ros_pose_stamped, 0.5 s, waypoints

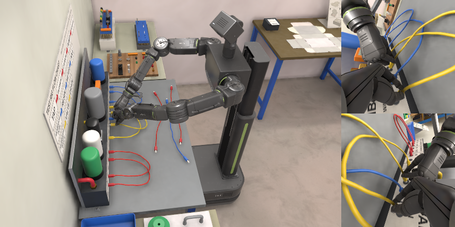R 666 -31 65, 57 -15 -81, 26 96 0, 0, tips 10 31 106, 15 45 106, 5 38 52, -8 36 47, -18 35 42. L 669 64 67, 47 13 -87, -24 97 2, 0, tips 9 -31 104, 15 -45 106, 5 -38 53, -8 -35 48, -19 -35 43. Base. Camera 568 1253 1279, -13 -71 -69, -99 14 4
right_pose: {position: {x: 0.6664, y: -0.0310, z: 0.0655}, orientation: {x: 0.127, y: 0.942, z: -0.040, w: 0.308}}
right_gripper: {position: 0.0000}
right_thumb: {thumb_x: 0.0105, thumb_y: 0.0307, thumb_z: 0.1056}
right_index: {index_x: 0.0150, index_y: 0.0452, index_z: 0.1061}
right_middle: {middle_x: 0.0054, middle_y: 0.0379, middle_z: 0.0521}
right_ring: {ring_x: -0.0084, ring_y: 0.0363, ring_z: 0.0468}
right_little: {little_x: -0.0181, little_y: 0.0352, little_z: 0.0423}
left_pose: {position: {x: 0.6693, y: 0.0643, z: 0.0674}, orientation: {x: -0.113, y: 0.961, z: 0.038, w: 0.251}}
left_gripper: {position: 0.0000}
left_thumb: {thumb_x: 0.0093, thumb_y: -0.0313, thumb_z: 0.1041}
left_index: {index_x: 0.0154, index_y: -0.0449, index_z: 0.1059}
left_middle: {middle_x: 0.0054, middle_y: -0.0379, middle_z: 0.0532}
left_ring: {ring_x: -0.0083, ring_y: -0.0355, ring_z: 0.0476}
left_little: {little_x: -0.0186, little_y: -0.0345, little_z: 0.0433}
base: {forward: 0.0000, left: 0.0000, turn_left: 0.000}

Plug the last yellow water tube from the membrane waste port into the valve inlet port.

right_pose: {position: {x: 0.6756, y: -0.0312, z: 0.0647}, orientation: {x: 0.127, y: 0.942, z: -0.040, w: 0.309}}
right_thumb: {thumb_x: 0.0149, thumb_y: 0.0573, thumb_z: 0.0945}
right_index: {index_x: 0.0179, index_y: 0.0208, index_z: 0.0940}
right_middle: {middle_x: 0.0054, middle_y: 0.0372, middle_z: 0.0526}
right_ring: {ring_x: -0.0086, ring_y: 0.0358, ring_z: 0.0465}
right_little: {little_x: -0.0175, little_y: 0.0345, little_z: 0.0428}
left_pose: {position: {x: 0.6785, y: 0.0643, z: 0.0663}, orientation: {x: -0.113, y: 0.960, z: 0.038, w: 0.252}}
left_thumb: {thumb_x: 0.0145, thumb_y: -0.0529, thumb_z: 0.0951}
left_index: {index_x: 0.0173, index_y: -0.0228, index_z: 0.0948}
left_ring: {ring_x: -0.0084, ring_y: -0.0355, ring_z: 0.0474}
left_little: {little_x: -0.0181, little_y: -0.0346, little_z: 0.0441}
base: {forward: 0.0001, left: 0.0000, turn_left: 0.000}
